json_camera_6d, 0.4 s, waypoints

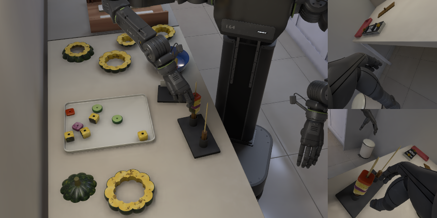R 70 -35 1331, 17 62 76, 54 59 -60, 46, tips 13 10 105, 20 68 106, 5 69 106, -8 35 52, -18 34 46. L 437 137 1245, 0 72 70, 31 -66 68, 81, tips 13 10 103, 18 -89 104, 3 -90 105, -11 -90 102, -24 -88 86. Base. Camera 1850, 0 -72 -70
{"right": {"position": [0.070, -0.035, 1.331], "rotation": [0.824, -0.516, 0.234, 0.539, 0.588, -0.604], "gripper": 0.046, "thumb": [0.013, 0.010, 0.105], "index": [0.020, 0.068, 0.106], "middle": [0.005, 0.069, 0.106], "ring": [-0.008, 0.035, 0.052], "little": [-0.018, 0.034, 0.046]}, "left": {"position": [0.437, 0.137, 1.245], "rotation": [-0.951, -0.217, 0.220, 0.309, -0.663, 0.681], "gripper": 0.081, "thumb": [0.013, 0.010, 0.103], "index": [0.018, -0.089, 0.104], "middle": [0.003, -0.090, 0.105], "ring": [-0.011, -0.090, 0.102], "little": [-0.024, -0.088, 0.086]}, "base": [0.000, 0.000, 0.000]}

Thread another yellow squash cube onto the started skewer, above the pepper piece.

{"right": {"position": [-0.083, 0.050, 1.337], "rotation": [0.877, -0.471, 0.090, 0.409, 0.634, -0.656], "gripper": 0.046, "thumb": [0.013, 0.010, 0.105], "index": [0.020, 0.069, 0.106], "middle": [0.005, 0.069, 0.106], "ring": [-0.008, 0.034, 0.055], "little": [-0.018, 0.032, 0.050]}, "left": {"position": [0.436, 0.137, 1.245], "rotation": [-0.951, -0.216, 0.221, 0.309, -0.664, 0.681], "gripper": 0.081, "thumb": [0.013, 0.010, 0.103], "index": [0.018, -0.089, 0.104], "middle": [0.003, -0.090, 0.105], "ring": [-0.011, -0.090, 0.102], "little": [-0.024, -0.088, 0.086]}, "base": [0.000, 0.000, 0.000]}
